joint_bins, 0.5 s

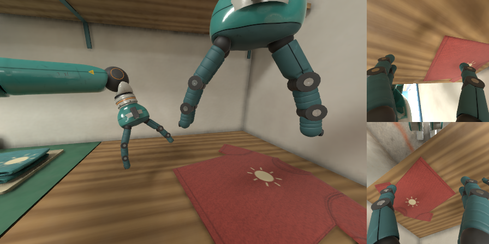R joints 119 41 -87 105 113 -78 -4, 370 3 250, 0 0 -100, 0 100 0, 126, tips 0 -75 146, 12 74 147, -12 74 147. L joints 60 63 -47 87 -79 79 -7, 496 231 110, -3 -45 -89, 79 -56 25, 126, tips 0 75 145, 12 -74 147, -12 -74 147. Torso joints 481. Base. Head 18 14. Camera 197 28 286, 92 29 -25, 30 -95 0

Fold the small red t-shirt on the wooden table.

129 128 128 128 128 128 129 255 128 128 128 128 128 128 128 128 128 184 103 68 107 121 132 135 255 128 128 128 128 128 128 128 128 128 127 128 128 128 128 128
